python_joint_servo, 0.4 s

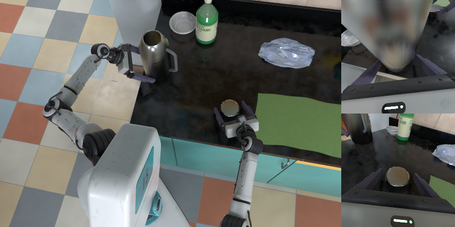R joints 43 -7 -44 60 -123 47 -40, 572 209 38, 29 80 -53, 94 -34 0, 112. L joints 142 124 -134 88 -79 65 -58, 391 574 56, 64 -30 -71, -43 -90 0, 128. Torso joints 349. Camera 128 -137 1279, 16 35 -92, 83 -55 -6
right.servo_j([0.742, -0.124, -0.763, 1.055, -2.140, 0.825, -0.703])
right.gripper.move(0.112)
left.servo_j([2.485, 2.160, -2.339, 1.536, -1.381, 1.134, -1.021])
left.gripper.move(0.128)
torso.move(0.349)

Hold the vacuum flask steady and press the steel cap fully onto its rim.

right.servo_j([0.747, -0.147, -0.765, 0.997, -2.126, 0.795, -0.740])
left.servo_j([2.511, 2.138, -2.389, 1.533, -1.382, 1.101, -1.003])
